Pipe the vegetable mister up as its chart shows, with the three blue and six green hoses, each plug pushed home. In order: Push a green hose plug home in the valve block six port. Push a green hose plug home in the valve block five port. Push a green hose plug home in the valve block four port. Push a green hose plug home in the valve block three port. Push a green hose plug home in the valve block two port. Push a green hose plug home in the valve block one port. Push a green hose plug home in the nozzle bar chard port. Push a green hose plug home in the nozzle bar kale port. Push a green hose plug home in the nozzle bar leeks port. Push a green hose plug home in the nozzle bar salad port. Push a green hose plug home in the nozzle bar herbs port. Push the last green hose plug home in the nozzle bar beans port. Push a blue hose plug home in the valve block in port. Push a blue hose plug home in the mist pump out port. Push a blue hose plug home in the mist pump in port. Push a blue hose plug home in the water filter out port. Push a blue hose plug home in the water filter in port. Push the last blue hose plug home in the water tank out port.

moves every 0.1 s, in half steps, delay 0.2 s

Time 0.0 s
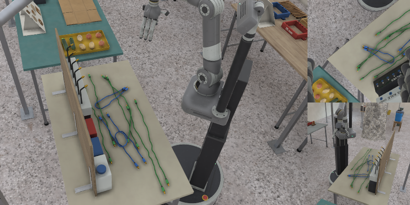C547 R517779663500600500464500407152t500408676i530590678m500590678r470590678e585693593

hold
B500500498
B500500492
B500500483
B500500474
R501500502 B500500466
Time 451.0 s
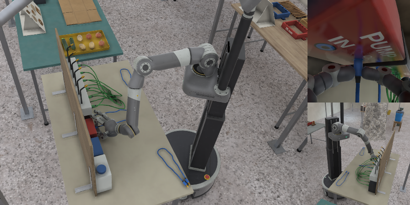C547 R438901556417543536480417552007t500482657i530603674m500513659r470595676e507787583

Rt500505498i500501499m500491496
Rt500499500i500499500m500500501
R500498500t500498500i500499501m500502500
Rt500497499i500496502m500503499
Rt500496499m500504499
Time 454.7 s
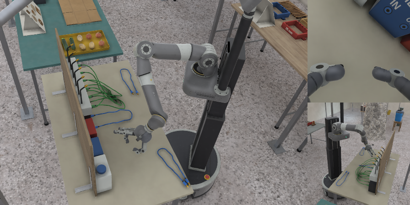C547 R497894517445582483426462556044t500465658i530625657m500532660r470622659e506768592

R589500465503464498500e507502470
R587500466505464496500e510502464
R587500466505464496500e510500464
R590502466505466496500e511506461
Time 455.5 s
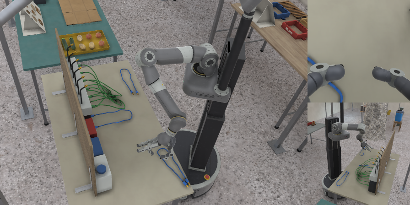C547 R537895501462585464408462507044t500465658i530625657m500532660r470622659e510769576

R578512470504470499500e520514454
R559510478504478499500e516510465
R539506485502484499500
R518502494
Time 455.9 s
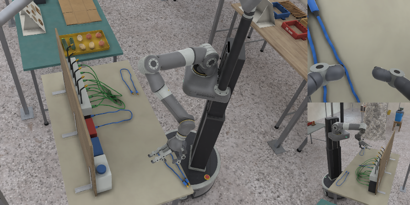C547 R558898493473587458410462479044t500465658i530625657m500532660r470622659e516773563

hold
R501500502
hold
R500502497
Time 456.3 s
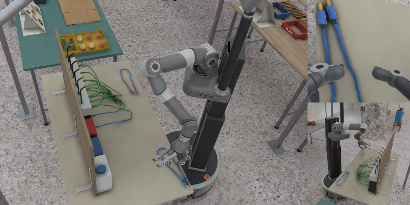C547 R561899492476587457411463475044t500465658i530625657m500532660r470622659e516773562

R500510490
R501522482
R503532470
R504538466
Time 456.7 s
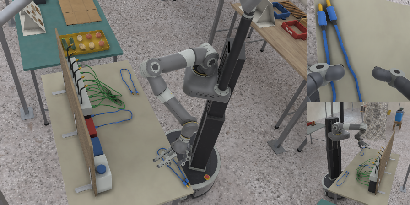C547 R562900491476587457411463475044t500465658i530625657m500532660r470622659e517774561

R503538478
R501532489e504532492
R500522497e499522498
R499514498
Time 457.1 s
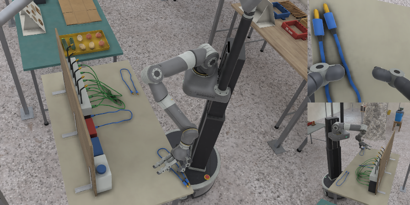C547 R562908485476587458411463475044t500465658i530625657m500532660r470622659e519781556

R488514494
R474512489
R455510481t500498502e495504506
R441510475e493502510
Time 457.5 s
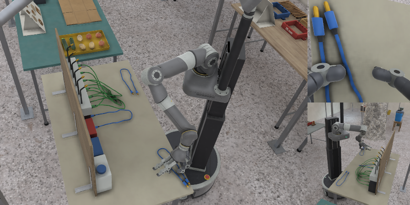C547 R562910484478588458410465474043t500466657i530625657m500532660r470622659e519782556

R434510473e494504509
R435510474t500503501
R435510474
R436510476t500505500
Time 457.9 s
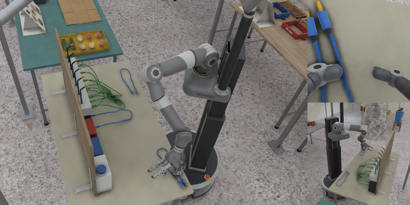C547 R552910479479588458410466474047t500462658i530625657m500532660r470622659e517780559

R447502480t500506500
R463488488t500506500
R482464496t500505500e498474507
R497442500t500502500e500454507
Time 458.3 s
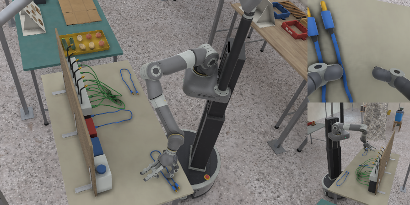C547 R543910475478588458410466474045t500463658i530625657m500532660r470622659e517777559

R501440502t500499499e502450509
R503454500e505460504
R500474500t500498499e502476503
Rt500498500e500492503
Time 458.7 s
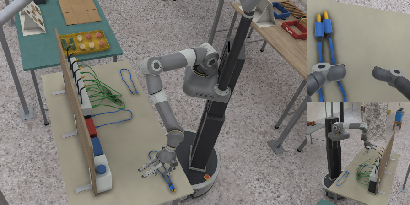C547 R541898475476587457411463475042t500467658i530625657m500532660r470622659e517767561

hold
hold
R497496510
R493494523502500499500
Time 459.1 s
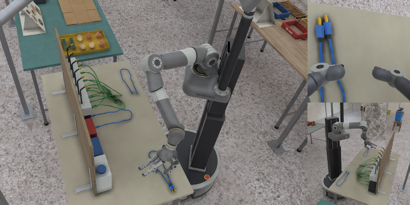C547 R541896475476587457411463475043t500465658i530625657m500532660r470622659e517766562

R484494542502500496500
R479498559502500493500e476486554
R479508564502500493500e472498559
R481516560502500493500
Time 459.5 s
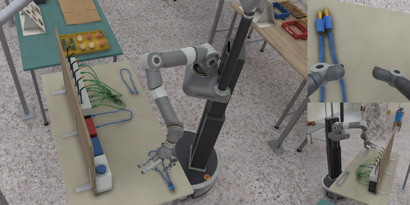C547 R539895480477588458410464474044t500465658i530625657m500532660r470622659e516764565

R487520543501500494500
R492518526
R497512512
hold
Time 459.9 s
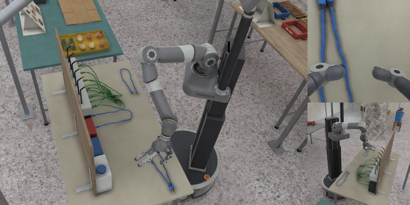C547 R535898492481589459409469474044t500465658i530625657m500532660r470622659e511764577

R500500500
hold
R500502500
R501510492
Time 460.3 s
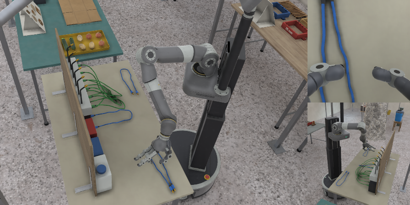C547 R535900493481589459409469474044t500465658i530625657m500532660r470622659e510765578

R504522479
R507534470
R508542468
R506538478e504542479
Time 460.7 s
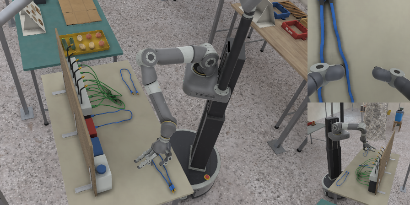C547 R535903490481589459409469474044t500465658i530625657m500532660r470622659e511768575

R503530490e500532493
R499522498e499526498
R500516500e498520501
R508514501
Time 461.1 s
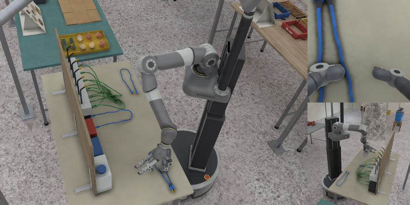C547 R536910486482589459408470474044t500465657i530625657m500532660r470622659e512776570

R520512503
R536510505t500498502
R552510508t500495503
R557508509t500493503
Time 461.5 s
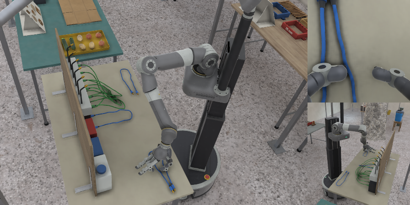C547 R538911487483590459408471474039t500470656i530625657m500532660r470622659e512777570

R556506510500500503500t500491504e503528490
R539494508t500490504e502512493
R519480505t500490504e502488496
R506458501t500492502e503470500
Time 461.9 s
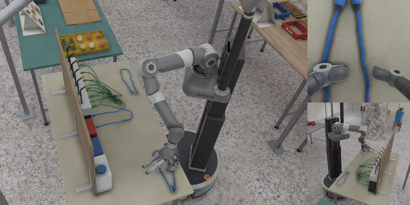C547 R549911488483590460408471473040t500469657i530625657m500532660r470622659e512779568

R500440500t500500499
R497444500t500503498
R500460500
R502480499t500503499
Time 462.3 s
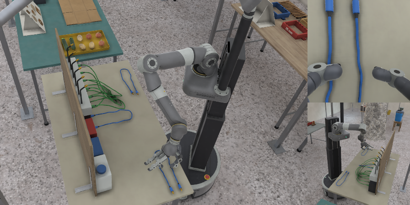C547 R550901489482589459409469474047t500462659i530625657m500532660r470622659e513772568

R500494500
hold
hold
R501492494500496497500t500502500m500496500r500502498
R503482485500490497500t500509500m500495500
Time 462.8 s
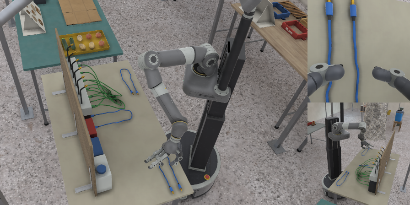C547 R550897489482589459409469474044t500465658i530625657m500532660r470622659e514767569

R504472472501484494500t500507500e507466500
R505468461503478490500m500495500r500503497e516458491
R505476454504474489500t500503500m500495500e523452480
R506486452506472488500e530458467
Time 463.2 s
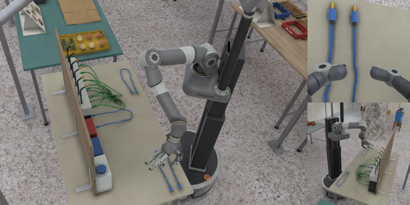C547 R551894485487590458410472467034t500470658i530625657m500528660r470621660e515763569

R506498455504474489500t500498500m500499500e532470460
R504506459503476490500t500503498i500497502m500493497r500502498e531482458
R505516461504478492500t500500499i500499500m500498499r500504497e516512468
R504530459504478492500t500506498i500496504m500491497r500501499e486562491
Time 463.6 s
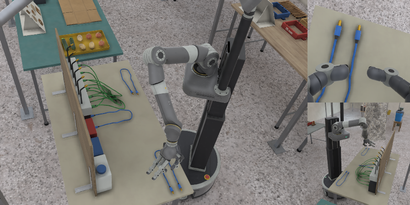C547 R552891475502592461416480449028t500472658i530625657m500524660r470621660e521754562

R503540465504480492500t500501501i500502499m500503502r500504496e472588503
R500534477504486495500m500504502
R503522488500490497500
Ri500501499
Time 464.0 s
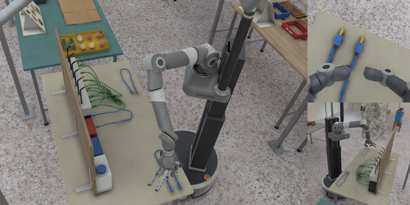C547 R553897467514593465425487435019t500475657i530623658m500518658r470622659e520765558

hold
hold
R500500500
R502504499
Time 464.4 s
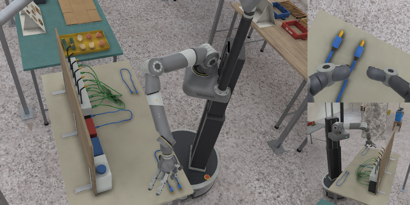C547 R554900465517593466428488432025t500475658i530624658m500523660r470625657e519770559

R507514492i500502498
R511524484
R515536476500498500500
R516542475
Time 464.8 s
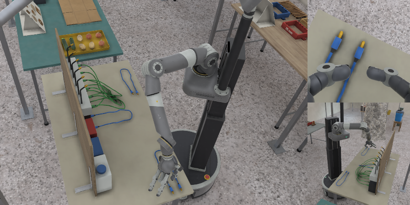C547 R555902464517593466428488432025t500474658i530623658m500523660r470625657e519771558

R513540480
R507534487
R505528494
R500520497
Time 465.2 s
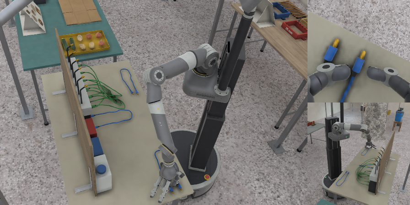C547 R558911459517593467428489431025t500474658i530623659m500523660r470625657e522780552

R500514500
R498510501
Rt500501501i500502498m500498500
Rt500503501m500495500
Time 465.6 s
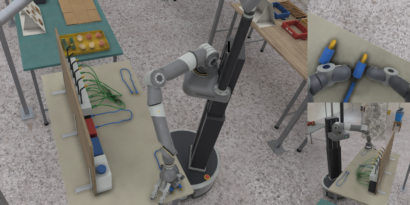C547 R558914458518593466428489431024t500475657i530623659m500523660r470625657e523784551

hold
Rm500495500
Rt500502502m500495500
Rt500502502m500495500
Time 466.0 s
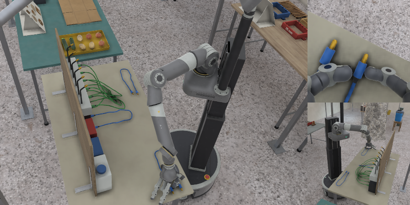C547 R559914458518593467428489431018t500478656i530622659m500519660r470625657e523784551

Rt500497502m500495500
Rm500499500
Rt500504499i500501499m500492496r500498502
Rt500512495i500498502m500482488r500494505
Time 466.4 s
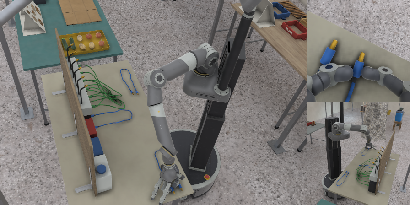C547 R558914458518593467428489431012t500478656i530622659m500514660r470625657e523784551

Rt500518491i500494505m500473480r500493506
Ri500492506m500475482r500492506
Rt500518491i500492506m500473481r500492506
Ri500494504r500492506
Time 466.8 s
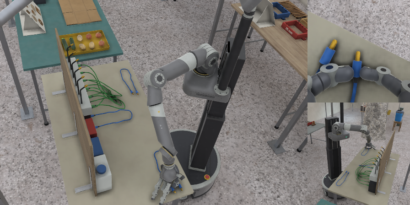C547 R558914458518593467428489431008t500480655i530617663m500511658r470619662e523784551

Rt500518491i500498501r500492505
Rr500492505
Ri500503498r500492505
Rm500472480r500492505
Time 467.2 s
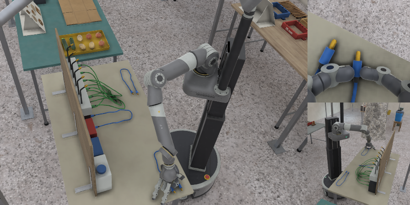C547 R558914458517593466428488432008t500481656i530605672m500512659r470613666e523783551

hold
Ri500503498r500492505
hold
R500498503
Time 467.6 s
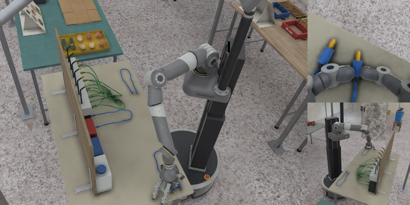C547 R558914458516593466428487432007t500481656i530605672m500512660r470611667e523783550

R500488503
R494474502498498494500m500472479r500492505
R484464505494498492500m500473480r500492505
R457466510494500492500t500516490r500492504
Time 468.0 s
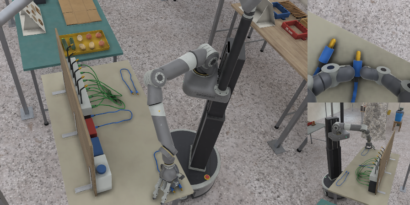C547 R558912458517592466428488431007t500481657i530605672m500512660r470605671e523782551

R434472513495500494500t500514492i500502499m500476483r500494503
R449484509t500513493m500478485r500496502
R481494505t500515492m500475483r500496501
R500500500t500515491m500475482r500497501
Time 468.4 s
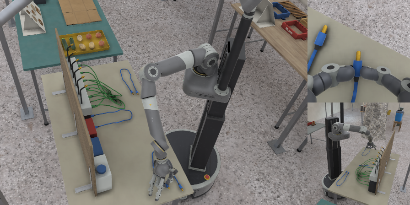C547 R547905460521590462428488432007t500481657i530606672m500512660r470597676e516783562

Rt500512493i500499500m500480486r500496501
Rt500508495i500498501m500485490r500496502
R496500501t500507496m500486491r500498501
R468494507i500496502r500501500
